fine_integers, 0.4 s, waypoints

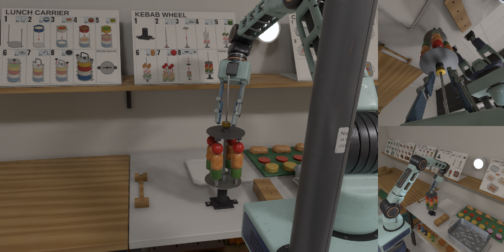R 493 78 312, -41 26 -87, -54 -84 0, 39. Base. Camera -401 375 603, 93 -18 -32, -19 -98 1
49323,7824,31163,-27943,8147,7328,3943,0,0,0

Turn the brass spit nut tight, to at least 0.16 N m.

49274,7936,31144,-29061,5392,7617,43,3,23,1
